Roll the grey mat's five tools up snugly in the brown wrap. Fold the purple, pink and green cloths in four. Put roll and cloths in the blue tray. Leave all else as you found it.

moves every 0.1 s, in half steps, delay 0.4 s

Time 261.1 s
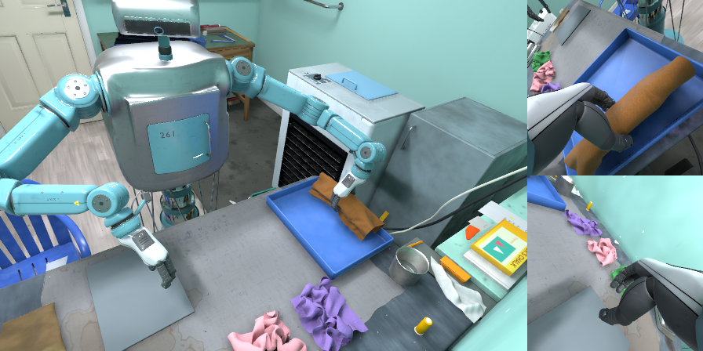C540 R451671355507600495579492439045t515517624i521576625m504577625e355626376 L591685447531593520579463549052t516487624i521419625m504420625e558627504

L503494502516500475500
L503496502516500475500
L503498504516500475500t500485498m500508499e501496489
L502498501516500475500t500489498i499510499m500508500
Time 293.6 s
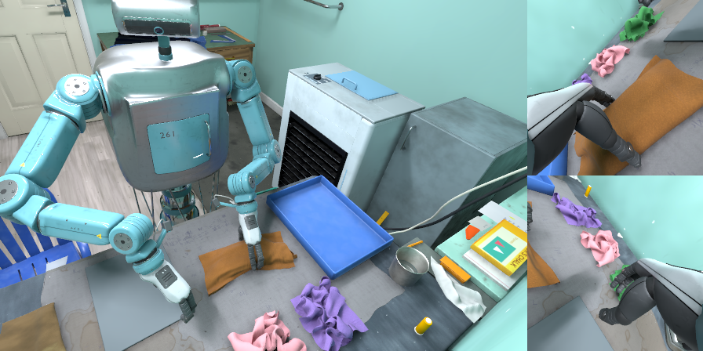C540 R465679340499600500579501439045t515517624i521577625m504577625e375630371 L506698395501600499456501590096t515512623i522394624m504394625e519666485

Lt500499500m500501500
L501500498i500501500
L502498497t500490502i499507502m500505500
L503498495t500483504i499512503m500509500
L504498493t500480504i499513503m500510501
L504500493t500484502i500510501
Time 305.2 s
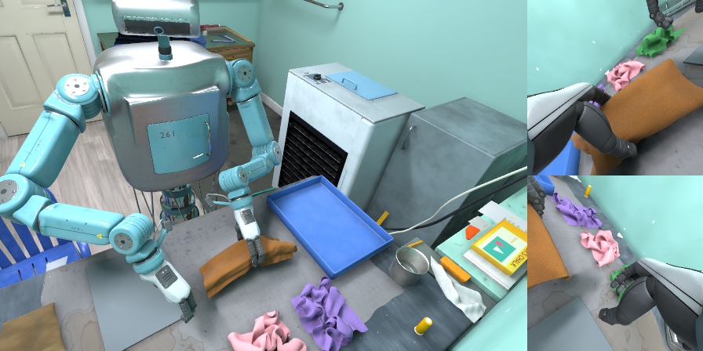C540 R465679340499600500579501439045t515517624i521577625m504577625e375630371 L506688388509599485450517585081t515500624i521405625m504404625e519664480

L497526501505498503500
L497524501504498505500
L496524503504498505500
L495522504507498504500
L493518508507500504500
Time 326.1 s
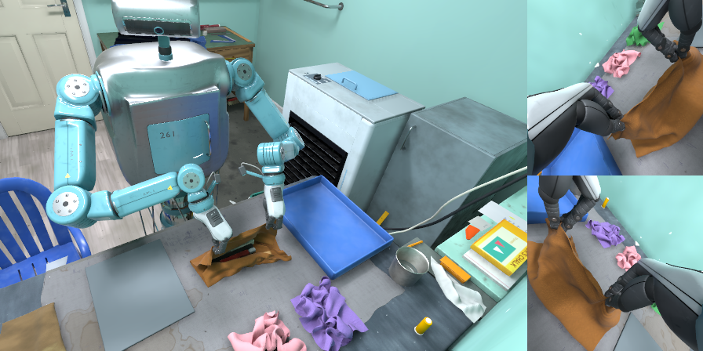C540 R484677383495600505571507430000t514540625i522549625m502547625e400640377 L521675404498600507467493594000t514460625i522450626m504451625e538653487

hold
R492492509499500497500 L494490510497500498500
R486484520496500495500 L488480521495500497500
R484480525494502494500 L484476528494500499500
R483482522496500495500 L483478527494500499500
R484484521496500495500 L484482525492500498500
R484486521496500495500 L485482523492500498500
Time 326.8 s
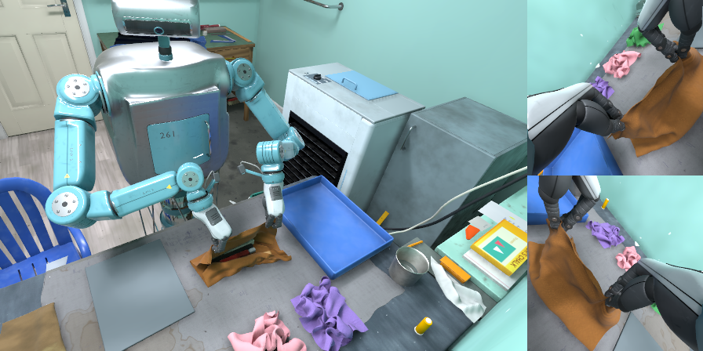C540 R484676384495600505571507430000t514540625i522549625m502547625e399640377 L521675405498600506468494594000t514460625i522450626m504451625e538653488

R486486522494500494500e495498497 L486484524492500498500
R486488520494500494500 L487486523495500497500
R486490520494500494500 L486488520495500497500
R487492518496500495500 L486488520494500499500
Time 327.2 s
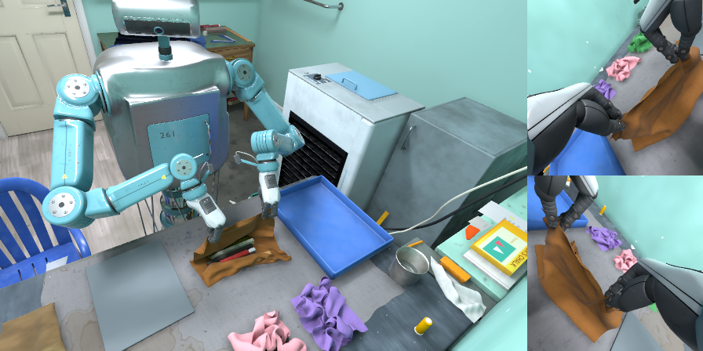C540 R480672389500600501571500429000t514540625i522549625m502547625e397641377 L517669411500600500467500595000t514460625i522450626m504451625e539654492

R491494511 L492492514
L497496505498500499500
L500500500
hold
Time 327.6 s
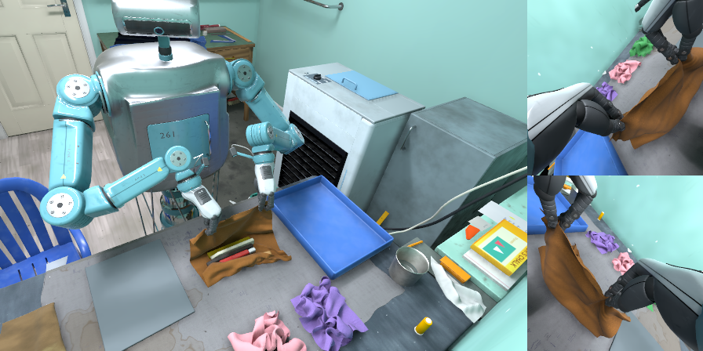C540 R477669393504600496571494429000t514540625i522549625m502547625e396641377 L514666415502600495467505594000t514460625i522450626m504452625e539655495

hold
hold
hold
hold
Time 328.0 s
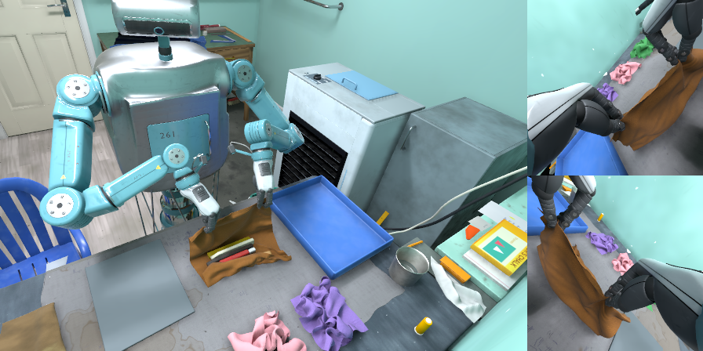C540 R477669394505600496571494429000t514540625i522549625m502547625e395642377 L514666417502600494467507594000t514460625i522450626m504452625e539655497

hold
R506492494 L504492493
R510484487 L508486486
R510482483 L513482482
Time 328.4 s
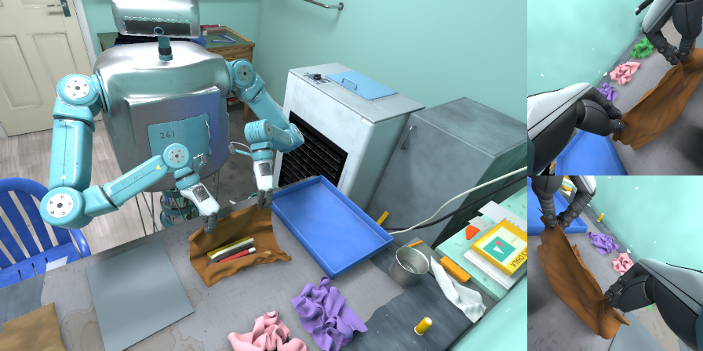C540 R477669394505600496571494430000t514540625i522549625m502547625e395642377 L514666417502600494467507594000t514460625i522450626m504452625e539655497

R510482483 L512482484
R512480484 L510480483
R511482485 L509482484
R506490490 L506488490
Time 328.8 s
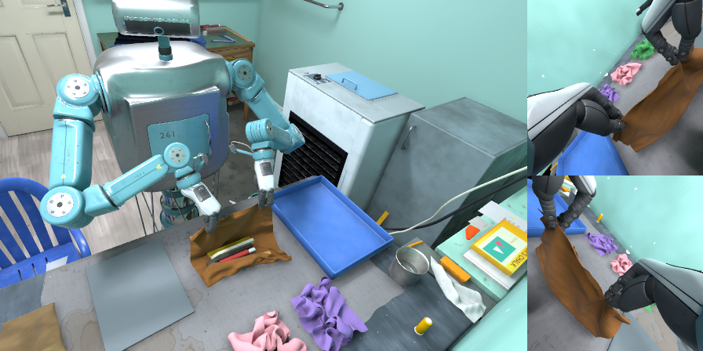C540 R478667392505600496571494430000t514540625i522549625m502547625e396641377 L515664415502600494468507594000t514460625i522450626m504452625e539654495

R502496497
R500498500498500499500
hold
hold
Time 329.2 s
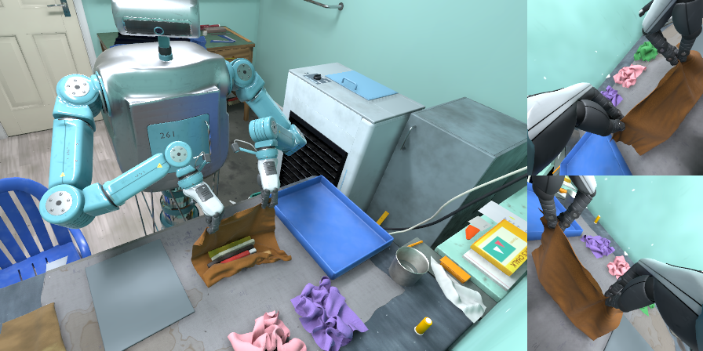C540 R480663389505600496571494429000t514540625i522549625m502547625e398638376 L517660411502600494467507594000t514460625i522450626m504452625e540652491

hold
hold
hold
hold
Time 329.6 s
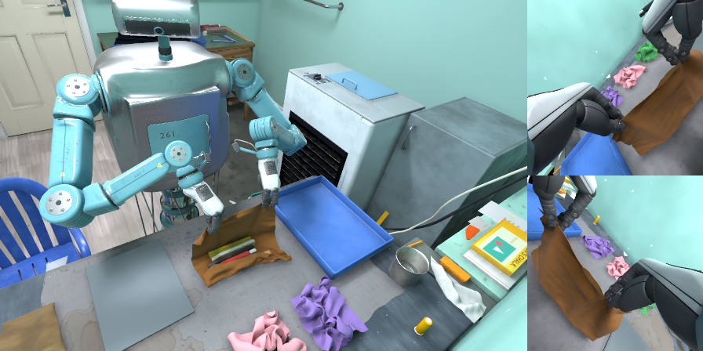C540 R480663389505600495571493430000t514540625i522549625m502547625e398638376 L517660411502600494467507594000t514460625i522450626m504452625e540652490

R503494495 L504494493
R509490489 L507488488
R511488485 L509486484
R510488487 L511486485
R507486488 L510486487
R507486488 L510486487
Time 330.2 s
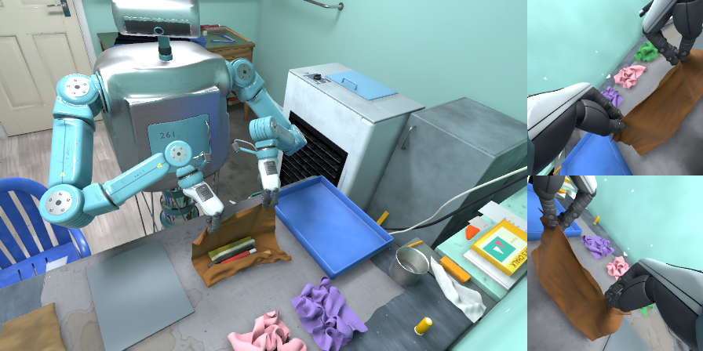C540 R480663389505600495571493430000t514540625i522549625m502547625e398638375 L517660411502600494467507594000t514460625i522450626m504452625e540652489

R505492491 L505492491
hold
hold
R500500500
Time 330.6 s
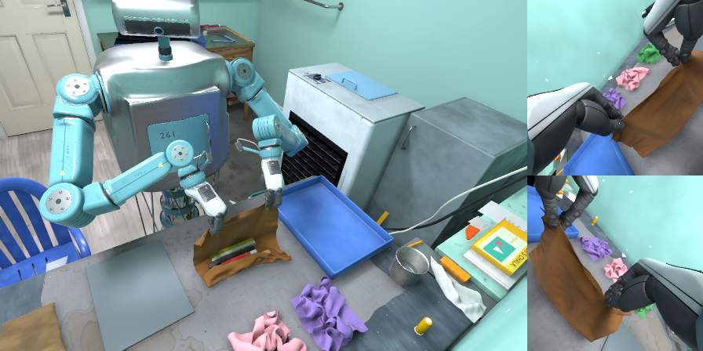C540 R482660385505600495571493430000t514540625i522549625m502547625e399636375 L519656408502600494467507594000t514460625i522450626m504452625e541650486

hold
hold
hold
hold
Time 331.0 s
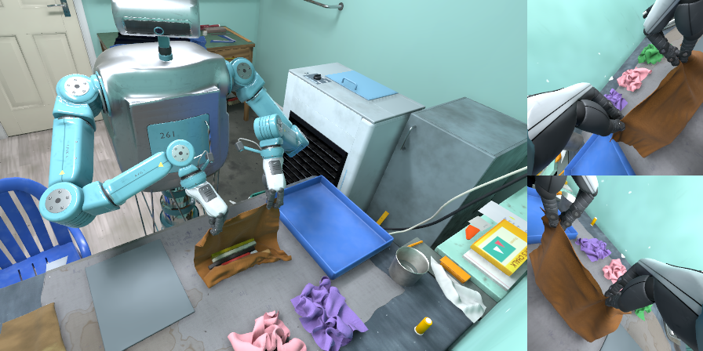C540 R483659384505600495571493430000t514540625i522549625m502547625e399635374 L520655407502600494467507594000t514460625i522450626m504452625e541650485

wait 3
R502494497 L502494497
R504490493 L504488493
R505488491 L505486491
R506488494 L505486491
R507486492 L505486491
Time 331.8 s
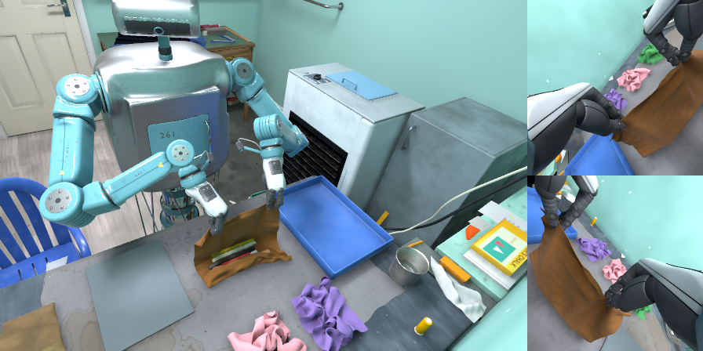C540 R483659384505600495571493430000t514540625i522549625m502547625e399636374 L520655407502600494467507594000t514460625i522450626m504452625e541650485

R505486491 L506488494
L505494496
hold
hold
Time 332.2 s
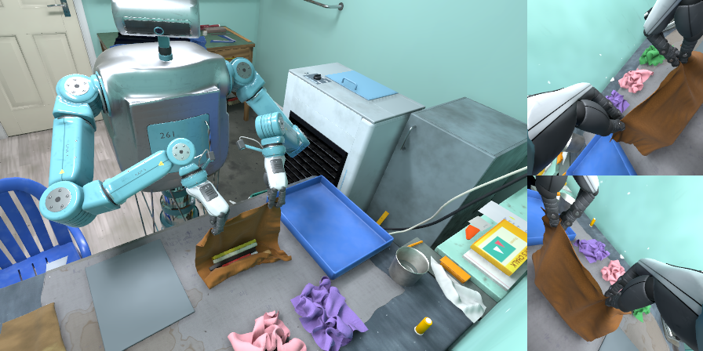C540 R484657383505600495571493430000t514540625i522549625m502547625e400634374 L521652405502600494468507594000t514460625i522450626m504452625e541648483

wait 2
R505496491 L505496491
R513494482e505486496 L510494483
R514494478 L513494477
R513494477 L514494478
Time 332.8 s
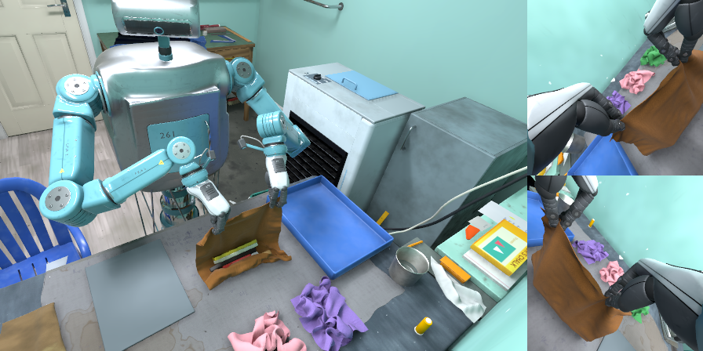C540 R484655382505600495571493430000t514540625i522549625m502547625e401633374 L521651404502600494467507594000t514460625i522450626m504452625e542648481

R512492479 L514492480
R514492480 L513492482
L507496488
R503498495
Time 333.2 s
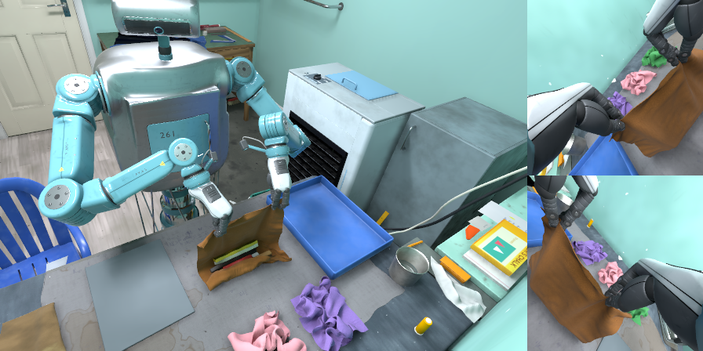C540 R486654379505600495571493430000t514540625i522549625m502547625e401631373 L523650401502600494467506594000t514460625i522450626m504452625e542646479

hold
R500500500 L500500500
hold
hold
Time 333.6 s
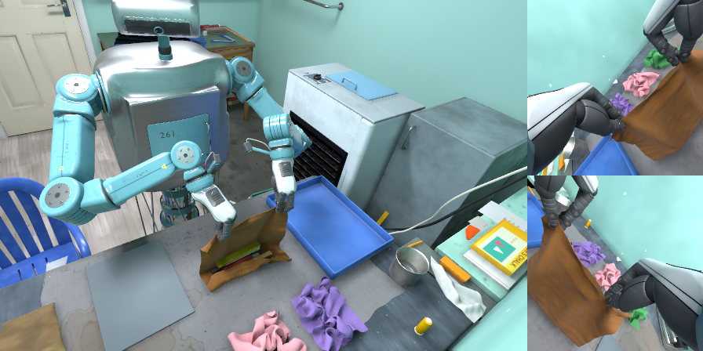C540 R489653375505600495571493430000t514540625i522549625m502547625e403630373 L526649397502600494467507594000t514460625i522450626m504452625e542645477

hold
hold
hold
hold
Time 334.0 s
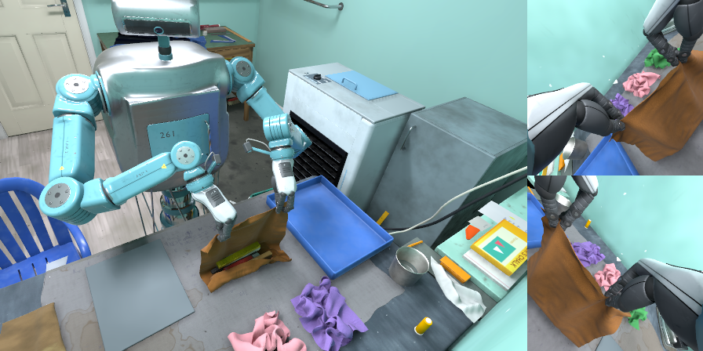C540 R489653375505600495571493430000t514540625i522549625m502547625e403630373 L526649397502600494468507594000t514460625i522450626m504452625e542645477

hold
hold
hold
hold
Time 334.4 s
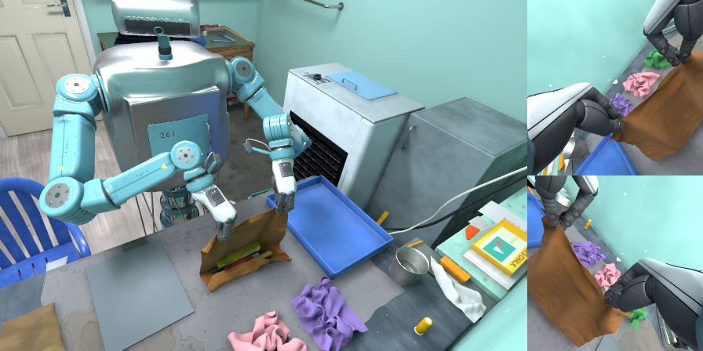C540 R489653375505600495571493430000t514540625i522549625m502547625e403630373 L526649397502600494467507594000t514460625i522450626m504452625e542645477

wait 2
R509504484503500504500 L507504488502500501500
R519508470504500505500 L516508475506500501500
R523512463506500506500 L520512468508500502500
R523514463506500506500 L520512465508500502500
R522514464506500506500 L520514465510500503500
R522516464508500507500 L521518466510500503500
R521518466508500507500 L521522466510500503500
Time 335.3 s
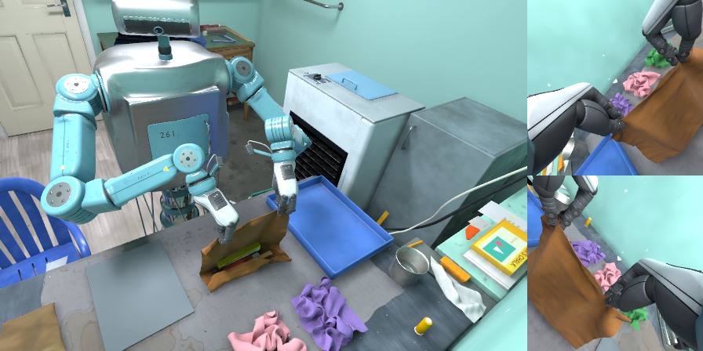C540 R490654372503600497571496429000t514540625i522549625m502547625e404629373 L527650395502600496467505594000t514460625i522450626m504452625e541644475

R522518469507500508500 L521522466510500503500
R521520471507500508500 L521522466510500503500
R518524471508500507500 L521524466509500505500
R517526473508500507500 L519528470510500503500
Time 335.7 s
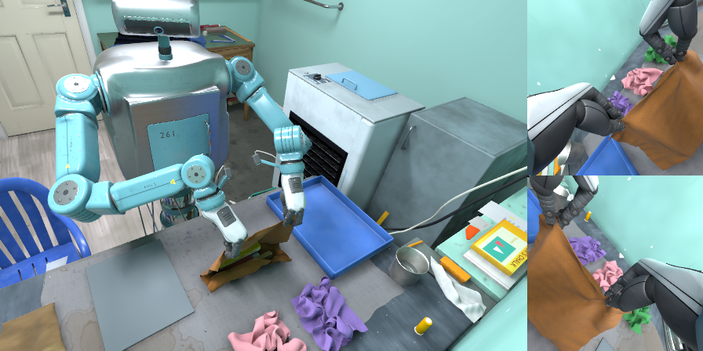C540 R494657366499600501571502429000t514540625i522549625m502547625e408628373 L531653389500600502467498594000t514460625i522450626m504452625e540641470

R516526472508500507500 L517530470510500503500
R516526475505500507500 L517530473508500502500
R514526480506500506500 L515528477508500502500
R509516489 L510518487
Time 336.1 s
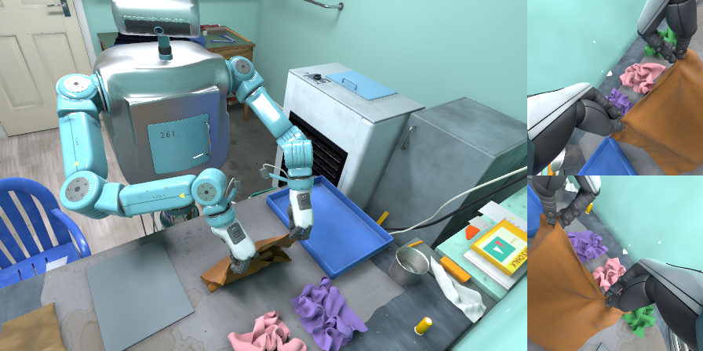C540 R499661359493599507570510430000t514540625i522549625m502547625e414626375 L535657382497599510467490594000t514460625i522450626m504451625e538638464

hold
hold
L500500500
hold
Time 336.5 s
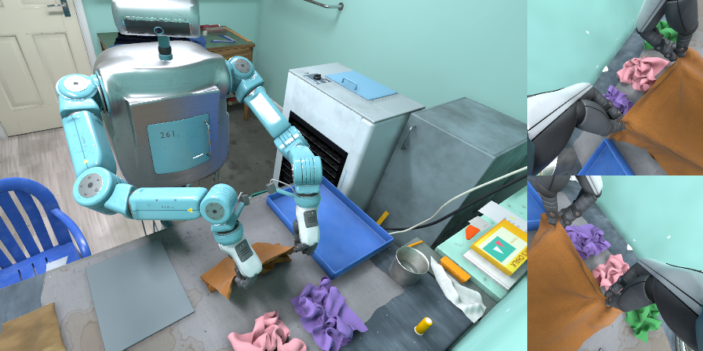C540 R502667353487598513570519431000t514541625i522549625m502547625e420625377 L539664376494598518468481593000t514460625i522450626m504451625e536636458

hold
hold
hold
hold
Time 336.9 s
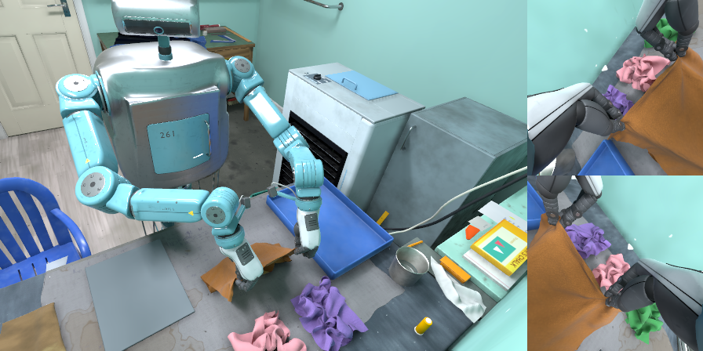C540 R503668353487598514570519431000t514541625i522549625m502547625e421625378 L540665375494598518468481593000t514460625i522450626m504451625e535635458

R505512491499500502500 L505514491
R510526483 L512528484
R514534480 L514536478
R511534481 L512538479
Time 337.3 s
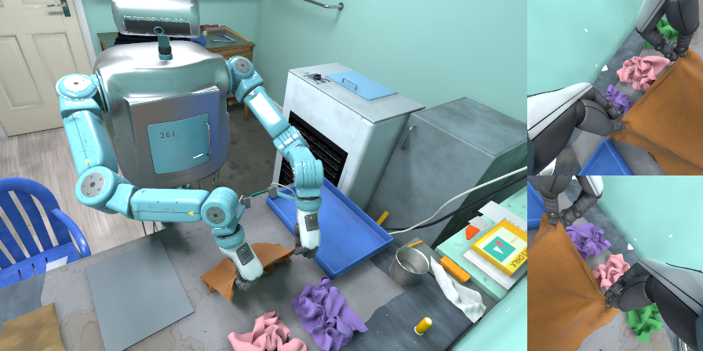C540 R503668353487598514570519431000t514541625i522549625m502547625e421625378 L540665375494598518468481593000t514460625i522450626m504451625e535635457

R509534484 L510538483
R509536484 L512538484
R510538487499500497500 L509540484498500499500
R507538488 L508542486497500498500
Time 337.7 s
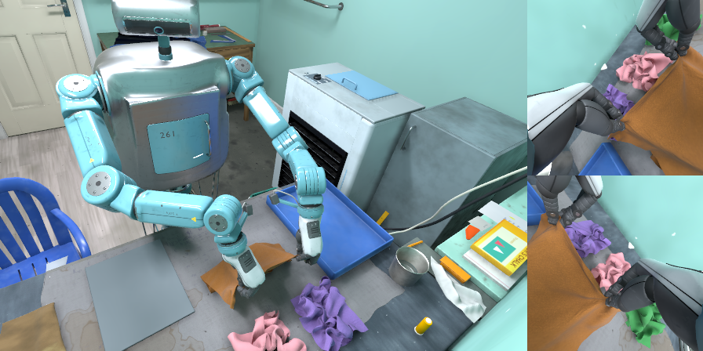C540 R504672350486598514570519431000t514541625i522549625m502547625e424625379 L542670372494598518468481593000t514460625i522450626m504451625e534635456

R505540491497500498500 L506542490496500500500
R504538493497500498500 L504542493496500500500
R503540495497500496500 L505544496497500498500
R502538497496502495500 L504544497495500497500
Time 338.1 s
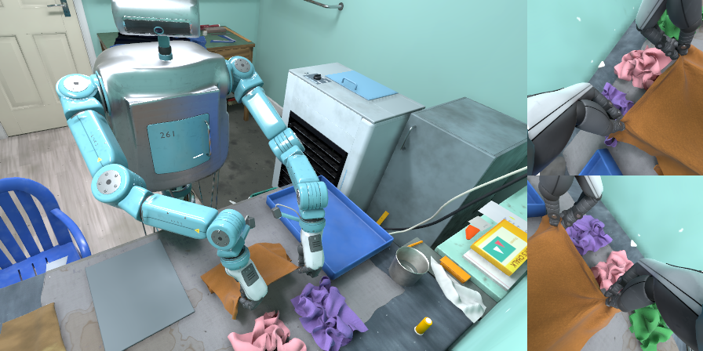C540 R506680347487598513570519431000t514540625i522549625m502547625e427626382 L544678368494598518468481593000t514460625i522450626m504451625e531635453

R500534500494500494500 L501538498492500498500
R499528502494500494500 L498530503492500498500
R495526504492500493500e478518494 L497524505490500497500
R496520507492500493500e470518492 L495522509489500496500
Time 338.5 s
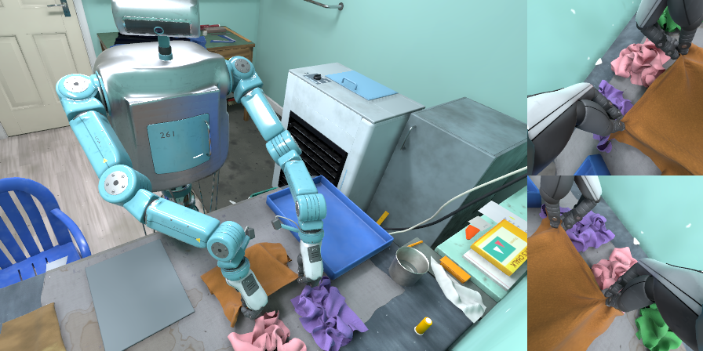C540 R507687345488599512570517431000t514540625i522549625m502547625e429628385 L545686367495599516468483593000t514460625i522450626m504451625e529638453

R496512507494500494500 L496514507
R499504502
hold
hold
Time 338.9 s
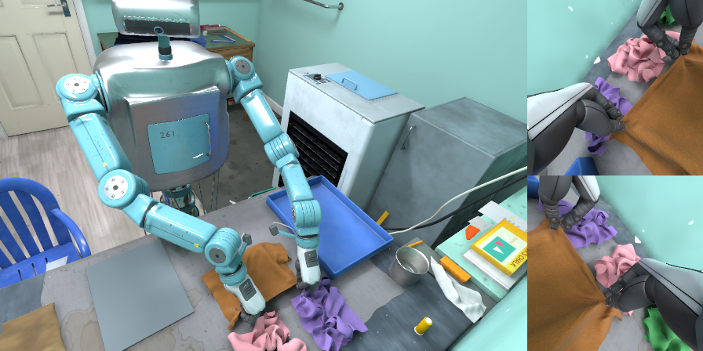C540 R507695345493599507570510430000t514540625i522549625m502547625e427632385 L545694367497599510468490594000t514460625i522450626m504451625e528642456

hold
Rt504527488i496482491 L501500498t504473488i497519491
R501500498t503517493i498491496m502499498 L502498497t503483493i498509496m501501498
R502498497t501498498i499510501m501512500 L502498497t501502498i499493500m500488500
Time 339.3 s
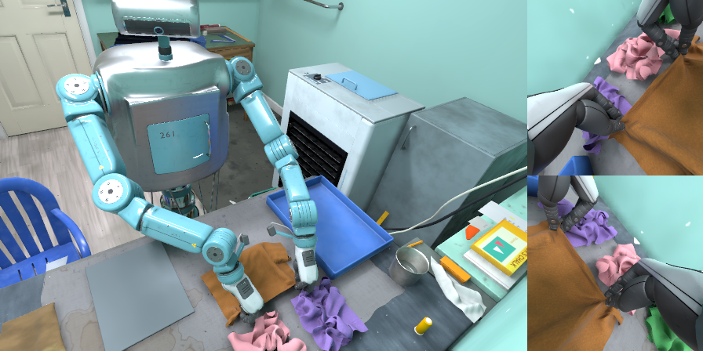C540 R507696346495600505571507429000t514540625i522549625m502547625e424634385 L544696367498600507468493594000t514460625i522450626m504451625e529645459

R502498497t501486500i500517500m500518501 Lt501514499i500483500m500482500
Rt501482500i499521500m501519500 L501500498t501516500i500478501m500482501
Ri499513499m501512500 Li500486500
Rt500494500i499504499m501505500 Lt500505500i500496499m500496500
Rt500499500i499499500 Lt500501500
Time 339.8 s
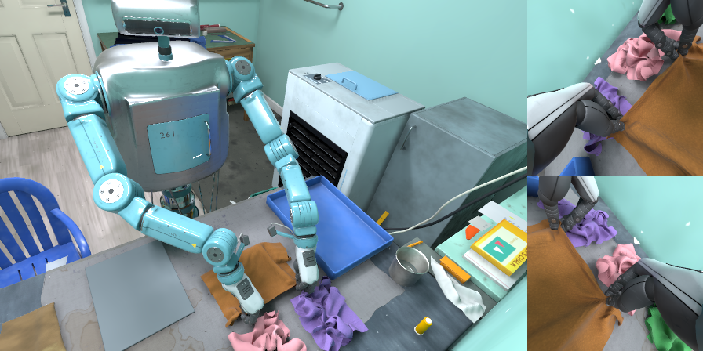C540 R507696346495600505571507429000t514541624i523550626m503549625e424634385 L545696367498600507468493594000t514460625i521450626m504450625e528644458

Rm500499500 Li500501500m500501500
R500494500m500499500e503498506 L500494500
R500480500i500499500e506490515 L500480500e496480500
R500464500e508476523 L500464500e487466499
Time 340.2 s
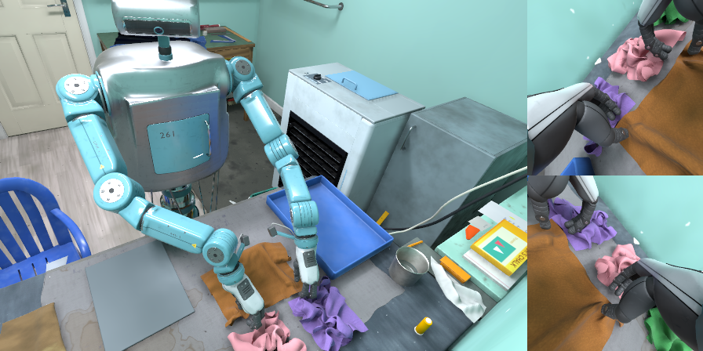C540 R507696345495600505571507429030t515524624i521570625m504569625e425634385 L545696367498600507468493594029t515475624i521430625m504431625e528644458

R500452500e510464524 L499452502498500499500e483458497
R500444500e508458523 L499444502e485454498
R499452502e507456520 L500450500e486452497
R500456500e508454518 L500456500e485450494
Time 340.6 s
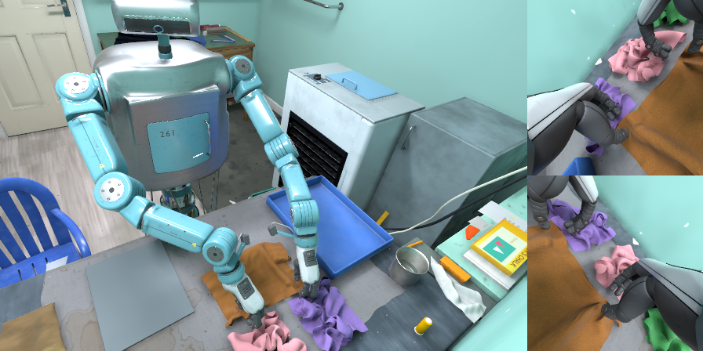C540 R507694345495600505571507429029t515525624i521569626m504568625e425633386 L545694367498600507468493594028t515475624i521431625m504432625e528642458

R500460500e511452518 L500460500e485450494
R500460500e511450518 L502458501e487450495
R502458501e511450518 L500458500e487450495
R500458500e511450518 L500458500e487450495
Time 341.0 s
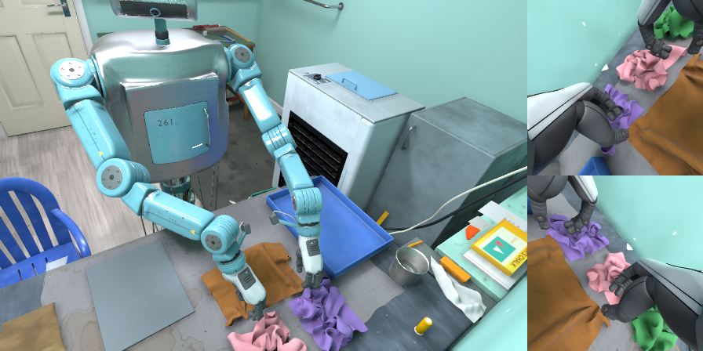C540 R507683345495600505571507429028t515525624i521568626m504568625e427625390 L545683367498600506468494594028t515475624i521431625m504432625e525633458

R500464500e514446520 L500464500e485448494
R500474500e520440521 L498474499502500501500e483450490
R502486501500500500500e517462514 L498488499e486470492
R500498500e508488507
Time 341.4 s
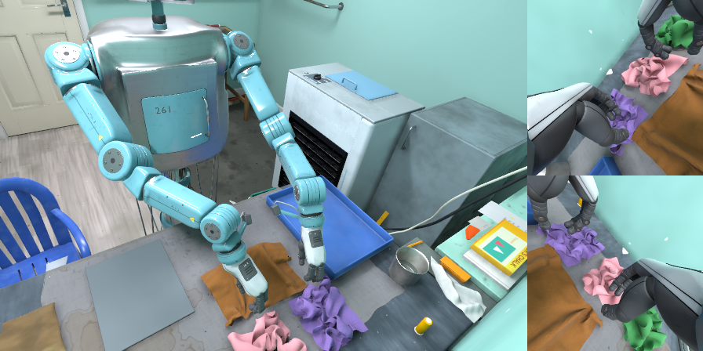C540 R507675345495600505571507429028t515525624i521568626m504568625e429614394 L545675367498600506468494594028t515475624i521431625m504432625e522622457

Re502502501
hold
hold
R484496507 L487502511498498499500t500502500i500498500m500498500
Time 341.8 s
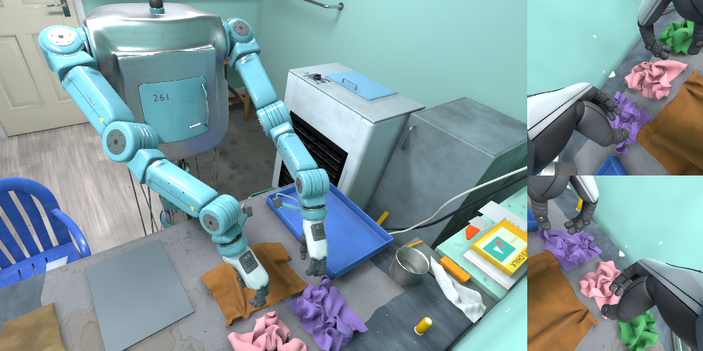C540 R507668346495600505571507430028t515525624i521568626m504568625e433603398 L545668367498600507468493594028t515475624i521431625m504432625e519612455

R468500516498502499500e429570483 L472508525498496499500t500508500i500493500m500492500
R445506529499504497500e405584485 L454514541498494499500t500513500i500487500m500487500
R433504542497502496500 L441514547496492500500t500516500i500484500m500484500
R423502546497502496500 L435518555494490499500t500517500i500483500m500483500e493558570
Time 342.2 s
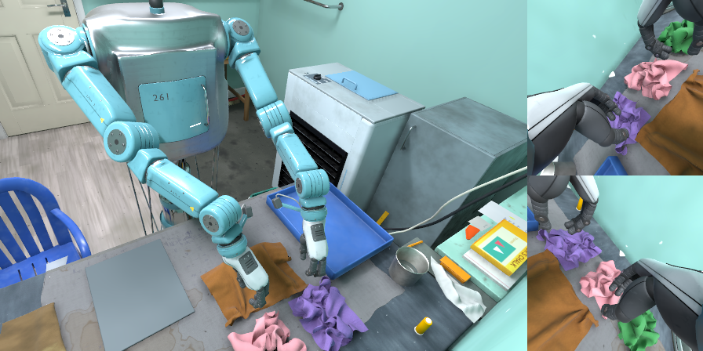C540 R507669345495600505571507429028t515525624i521568626m504568625e433603398 L545669367498600507468493594028t515475624i521431625m504432625e519613455

R422504548497504496500 L431520557495490497500t500518500i500483500m500482500e508544571
R424504545497504496500 L432520556497490498500t500514500i500488500e503536564
R429504540497504498500 L437520552497490501500e488536553
R440502533 L448514540497492501500
